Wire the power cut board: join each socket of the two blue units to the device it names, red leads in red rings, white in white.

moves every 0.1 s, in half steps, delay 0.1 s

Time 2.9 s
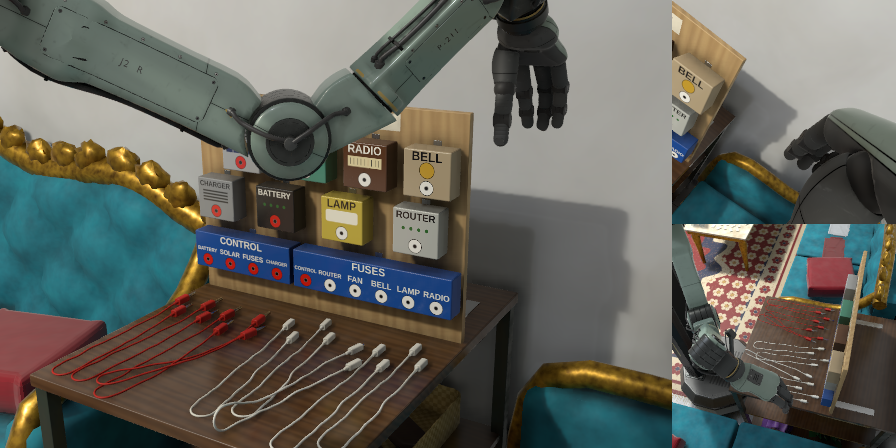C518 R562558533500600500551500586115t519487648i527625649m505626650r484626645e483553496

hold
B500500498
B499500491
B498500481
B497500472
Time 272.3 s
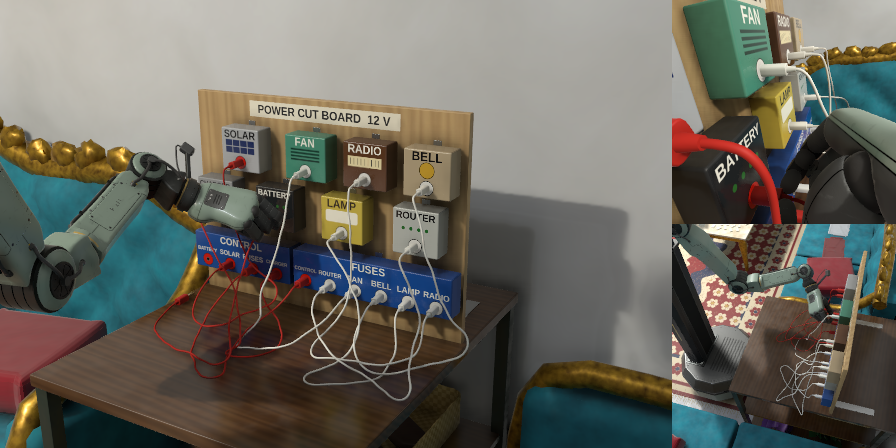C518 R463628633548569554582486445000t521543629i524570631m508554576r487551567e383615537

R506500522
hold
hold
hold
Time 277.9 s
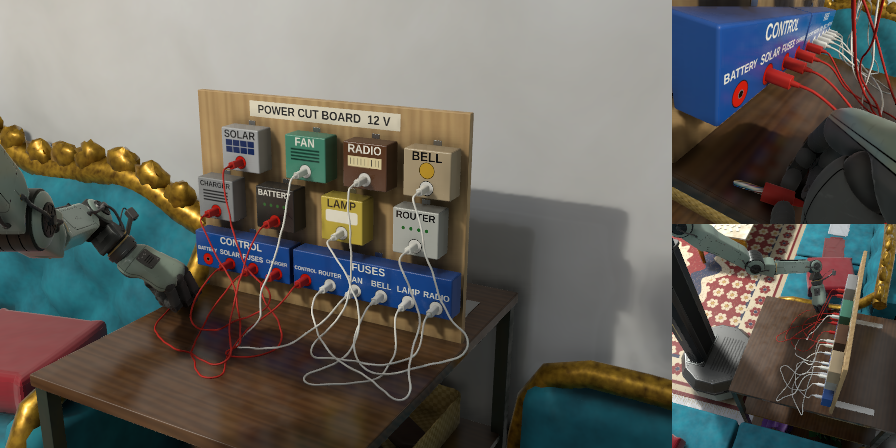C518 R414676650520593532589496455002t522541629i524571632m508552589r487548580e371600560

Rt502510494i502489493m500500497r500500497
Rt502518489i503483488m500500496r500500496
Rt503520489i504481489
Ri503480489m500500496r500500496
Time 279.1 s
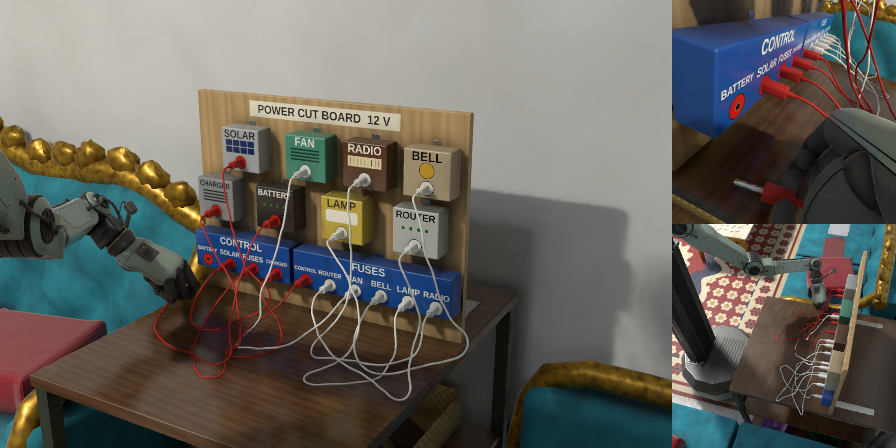C518 R414669649520593532589496455000t522542628i524570630m508553577r487550569e370603556

R496432469502510499500t502512494i502488494r500502499
R506444471502514499500t502514493i503486492m500501499
R520466482500512500500t502516492i503485491
R523486492500508500500t503518491i504483490
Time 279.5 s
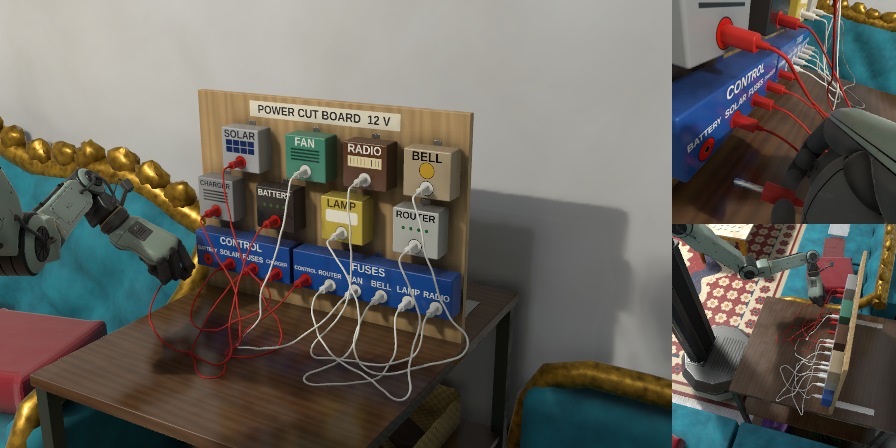C518 R415658643523592532585497448001t523542628i524570630m508554576r487552568e371607552

R513494499t503520489i504481488
hold
Rt502516492i503484491r500500499
Rt501512494i502488493m500501498r500500498
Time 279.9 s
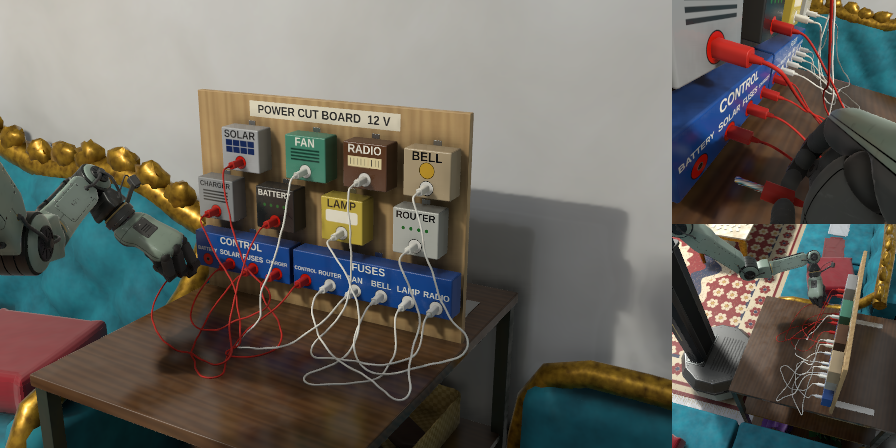C518 R417657643523592532584497446000t523542628i526570631m508554576r487552568e371607552

R506502508499502498500t501508496i500491495
R514502520497502499500t501509496m500500499
R518500529496502502500t502509496m500500501r500500501
R517500532t502510495
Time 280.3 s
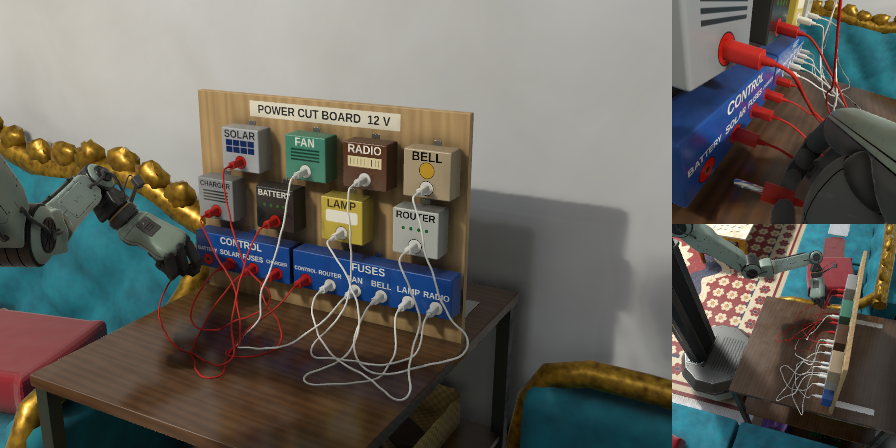C518 R419657647524593530584496445001t522542628i525570630m508554574r487552566e372602558

R514500525498502501500t502511495i502490495m500500501
R509500514t502514494i502488493
R506498508t502515493i502487492
R505500506i502486492
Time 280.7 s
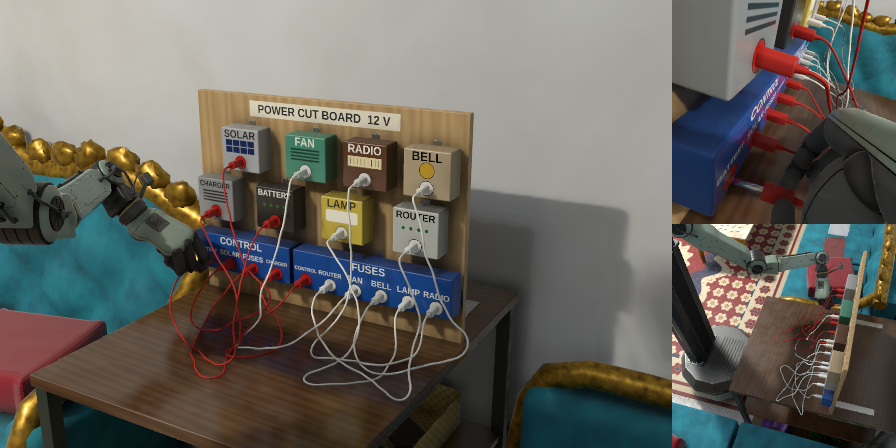C518 R421657651524593529583496445001t523542628i524570630m508554575r487552567e374597563

R506500508
R504500509t502513494i503487494
R503498507t502510496i502491496
hold
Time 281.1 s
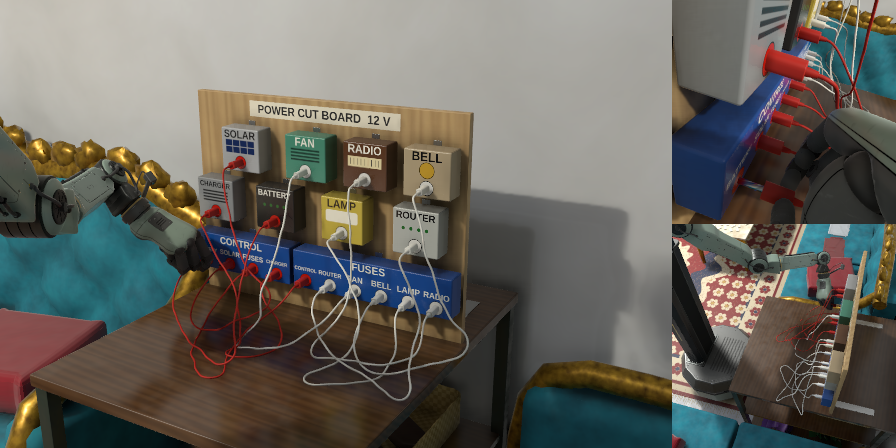C518 R423657652524593529583496444001t523542628i526570631m508554575r487552567e374595565

Rt501512495i501488494
hold
hold
R503500505511498495500t502513494i502487493
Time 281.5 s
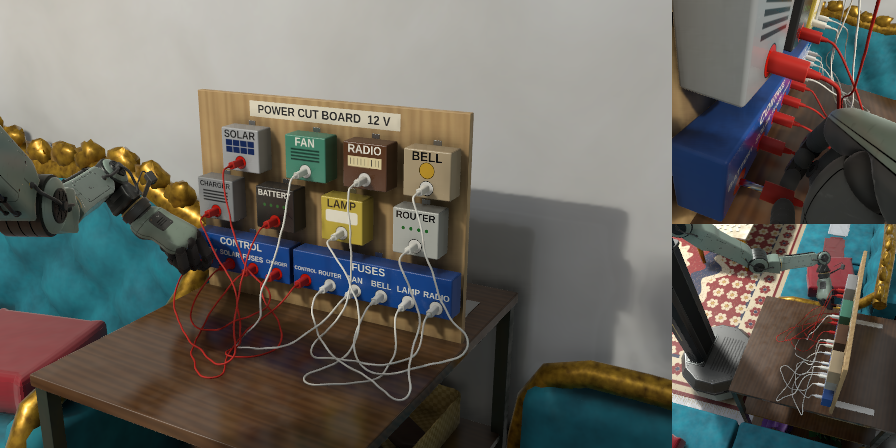C518 R423657652524593529583496444001t523542628i525570631m508554575r487552567e374595565

R504500509521498488500
R504500509524500485500t502514493i502486492
R504498514526498484500t503517491i503483490
R505496515526498486500t503519490i503481489
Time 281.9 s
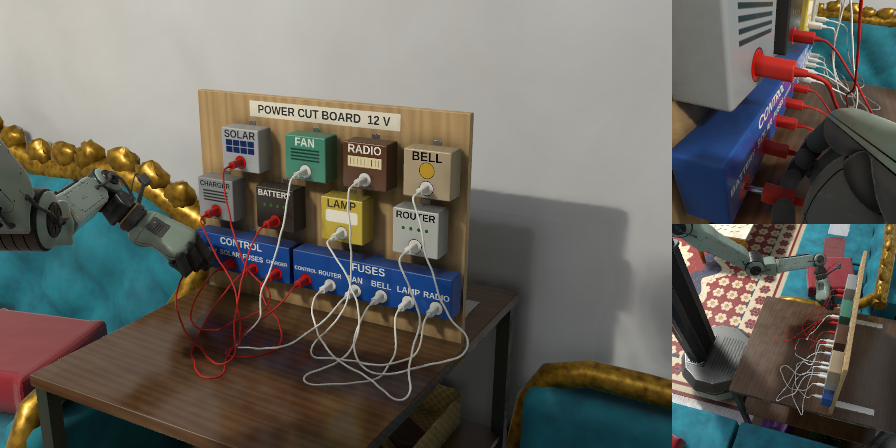C518 R424657655532584544583497445001t522542628i524570631m508554575r487552567e372601559

R508498516525500486500t504521488i505479487
R509500520514502491500t504523487i505477485
R510498526505504496500
R515498533502506499500
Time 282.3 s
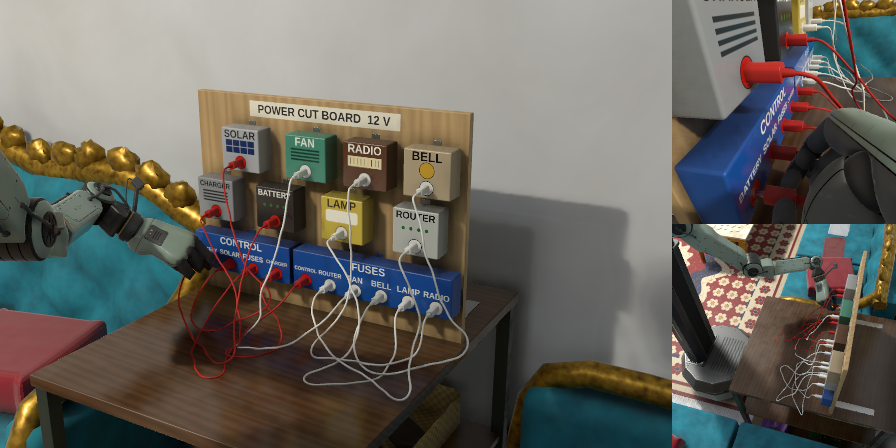C518 R425657658539576552582497443000t521543627i524570631m508554575r487552567e372601559

R518498534502506499500t504523487
R513498523
R508496516501500502500
hold
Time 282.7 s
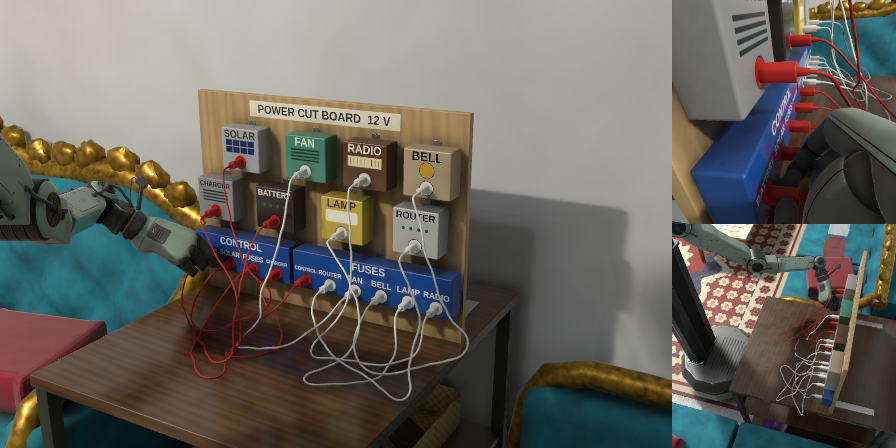C518 R427657660540576551580498440000t520543627i524571631m508554575r487552567e372596564

hold
R504500509t505522488
R501500502t504515493i503484490m500499503r500498503
R500500500500500500500t503500500i501498496m500499507r500498506
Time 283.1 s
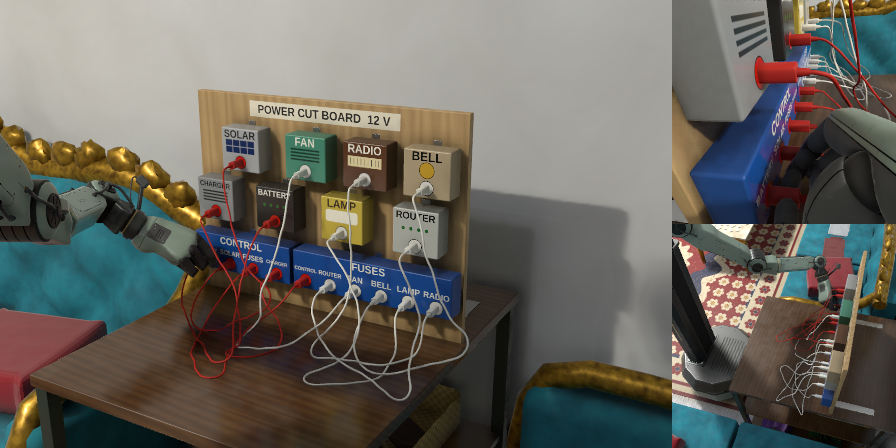C518 R427657660540576551580498440000t520543627i524570631m508554576r487552568e372597563

R500498500t502490502i499509499m500498510r500496509
R493482490t502487503i499511500m500500507r500499507
R486464474t501487503i498511501m500500504r500499507
R475464456t500495500i499504501m500500505
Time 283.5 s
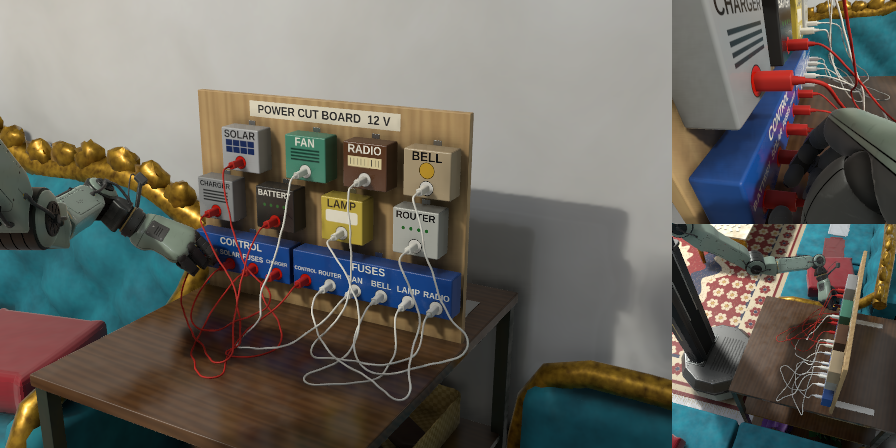C518 R425653657540576551580498440017t522531630i523581630m508553585r487549577e371602558

R468472446t500500499
R464482437
R458492429
R454498420
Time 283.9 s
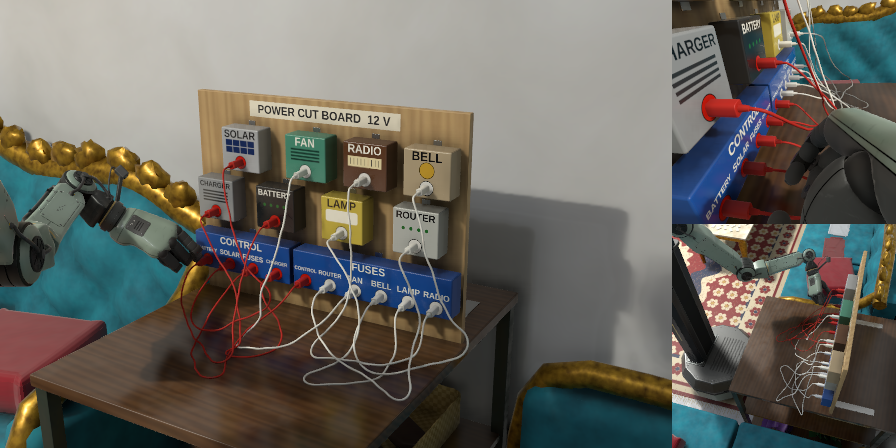C518 R417648644540576552580498441017t522531629i523582631m508552590r487548580e368612544

R452500416
R453498418
R454490420
R459478422496494502500
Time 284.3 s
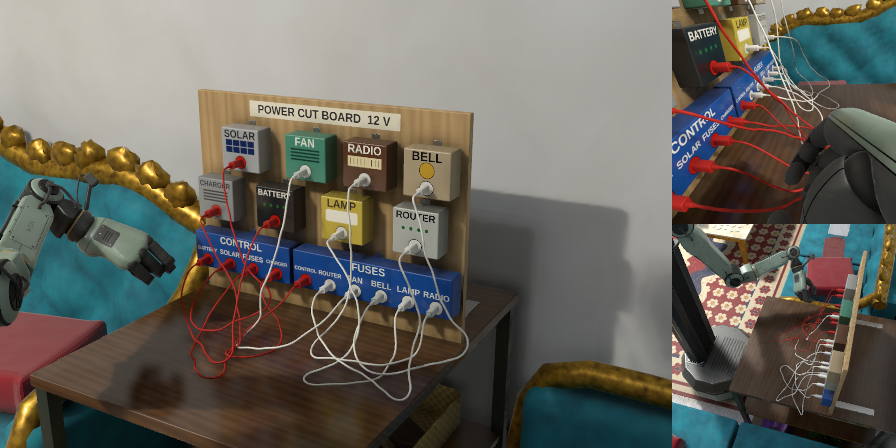C518 R406647626540576552580498441017t522531629i523582631m508552590r487548580e365621527

R469462428491484504500
R479450435486476504500
R483438440485472505500
R484432441485470505500
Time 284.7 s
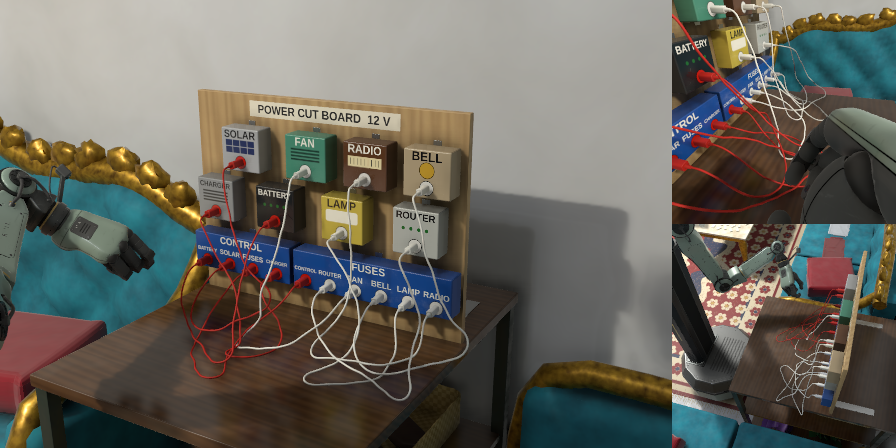C518 R400636611528581551589497455017t522531629i523582631m508552590r487548580e365625513

R484428441485470505500
R487436449486474504500
R493466470493484503500
hold
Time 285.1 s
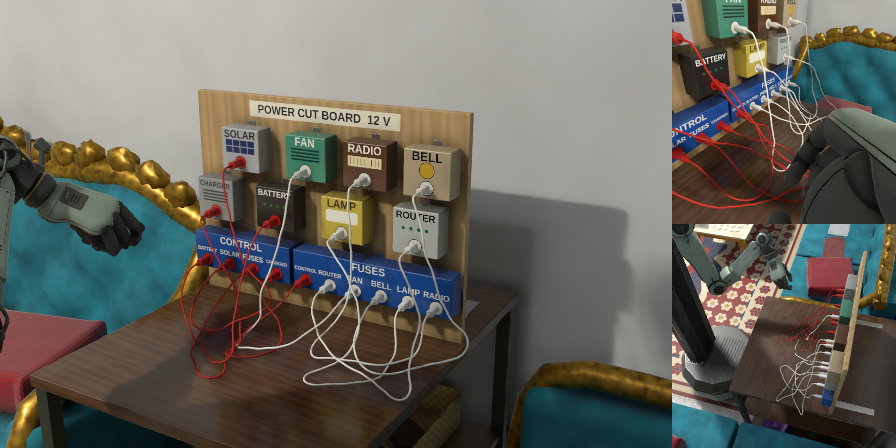C518 R397624600516586548596497473017t522531629i523582631m508552590r487548580e366626507

hold
R499500503
hold
hold
